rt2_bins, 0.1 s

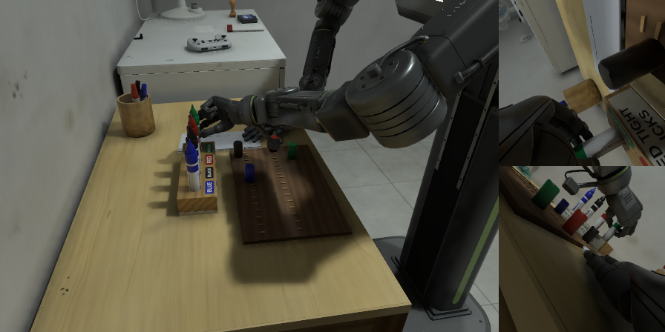R 370 -151 707, 35 21 -91, 79 45 41, 25, tips 46 87 63, 23 120 81, 4 129 86, -15 122 82, -34 103 72. L 561 -39 832, 92 19 -34, -21 98 -2, 16, tips 13 -24 104, 20 -52 105, 4 -52 105, -8 -36 47, -18 -35 43. Base. Camera 555 682 1195, -13 -83 -54, -99 16 -1

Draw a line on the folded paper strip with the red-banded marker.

0 128 128 128 128 128 128 183 128 128 128 128 128 128 128 128 128 128 128 128 128 128 128 128 128 128 128 128 128 250 127 131 129 128 126 129 128 127 129 128 128 128 128 128 128 128 128 128
